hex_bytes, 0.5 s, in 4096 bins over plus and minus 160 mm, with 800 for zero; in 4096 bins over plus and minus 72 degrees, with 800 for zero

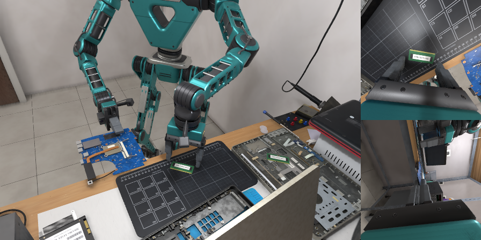R -187 561 639, 47 3 -88, 3 -100 -2, 4. L 30 541 508, -2 100 -6, -96 0 29, 80. Camera 1319, 2 62 79, 100 -4 0

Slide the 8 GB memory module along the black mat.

7FF800800800800800FF17B98047EF7FE73A800275
